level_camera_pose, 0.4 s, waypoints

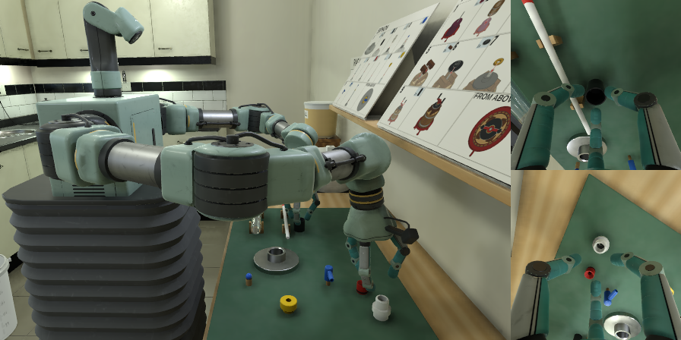R 227 380 578, 17 99 0, -98 17 3, 50, tips 0 -33 147, 29 17 147, -28 16 147. L 127 416 941, 0 100 0, 97 0 23, 37, tips 0 24 147, 24 -14 147, -24 -14 147. Base. Camera 1324, 0 27 96, 100 2 0
R557595395517599500402517503050t500500500i500500500m500500500 L532604485500600500597500523037t500500500i500500500m500500500 B500500500

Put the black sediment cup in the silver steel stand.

R557595395517599499402517505050t500500499 L532607486500600500598500521016t500496500i497501500m503501500 B501500501
